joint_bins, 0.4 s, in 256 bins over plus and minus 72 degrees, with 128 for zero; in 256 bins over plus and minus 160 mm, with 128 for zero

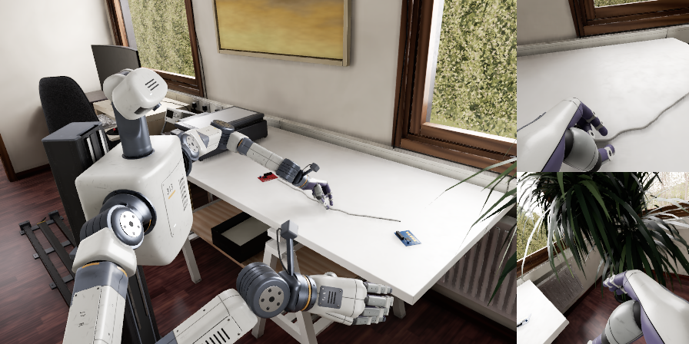R joints 29 68 -17 120 -114 47 -102, 565 -256 995, 31 76 -57, 94 -35 5, 96, tips 15 -12 123, 21 106 124, 4 106 125, -13 107 122, -28 104 102. L joints 28 79 -51 111 25 -55 123, 538 456 765, 43 -25 -87, -49 -87 0, 7, tips 15 -31 124, 16 -62 125, 6 -44 73, -10 -40 65, -21 -39 59. Torso joints 587. Base. Camera 493 -858 1526, -15 89 -42, 99 13 -7

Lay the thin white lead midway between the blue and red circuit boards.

128 128 128 128 128 128 128 255 128 128 128 128 128 128 128 128 128 128 128 128 128 128 128 132 141 134 145 142 119 127 188 128 160 127 128 97 127 128 128 128 128 128 128 128 128 129 128 128 128 128
